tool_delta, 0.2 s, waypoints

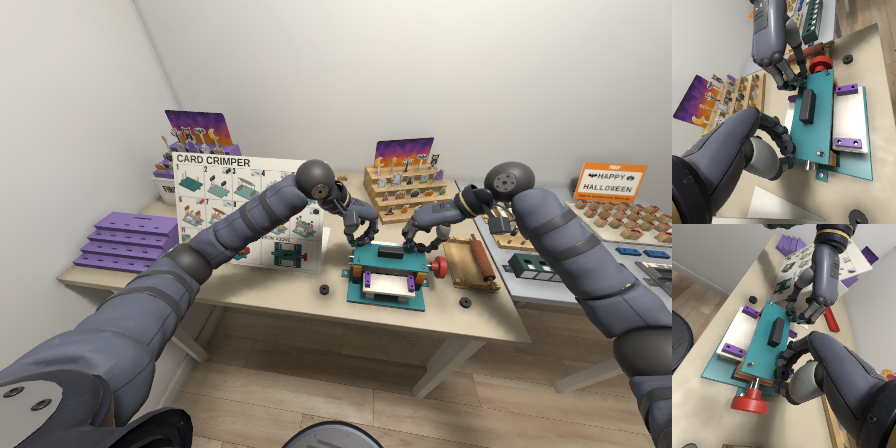R 209 410 371, 1 100 -1, -94 1 33, 17, tips 14 30 124, 24 61 124, 6 64 124, -10 40 62, -21 39 56. L 59 410 395, -1 100 0, -88 -1 -47, 17, tips 15 -31 123, 23 -64 125, 6 -61 123, -10 -40 62, -21 -40 56. Base. Camera 522, 0 67 74, 100 0 0

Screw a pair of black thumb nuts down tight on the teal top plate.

R500502500500500556485t504521493i498491497m499490497r500500498l500500498 L500498499501500557485t502479493i499512497m499509497r500500499l500500498 B500500500
